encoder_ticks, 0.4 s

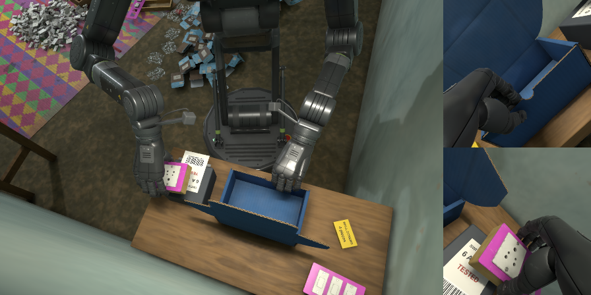R joints 42 36 -47 104 26 -83 51, 518 -189 142, 0 0 -100, 100 -9 0, 72, tips 15 -1 125, 21 87 126, 4 85 125, -13 83 122, -28 85 109. L joints 13 16 -21 100 24 -50 -9, 513 107 72, 32 -11 -94, -81 49 -33, 0, tips 15 -40 124, 20 -54 126, 3 -51 125, -13 -49 122, -27 -50 109. Torso joints 379. Base. Camera 763 60 865, -41 -13 -90, -4 99 -13
2524,2455,1513,3230,2340,1106,2626,72,15,-1,125,21,87,126,4,85,125,-13,83,122,-28,85,109,2196,2227,1813,3189,2321,1479,1945,0,15,-40,124,20,-54,126,3,-51,125,-13,-49,122,-27,-50,109,379,0,0,2048

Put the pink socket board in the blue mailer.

2525,2455,1513,3230,2340,1105,2625,57,12,13,126,21,82,126,4,78,124,-13,80,122,-27,85,109,2197,2227,1814,3192,2322,1477,1945,0,15,-41,124,20,-53,126,3,-50,125,-13,-48,122,-27,-50,109,379,0,0,2048
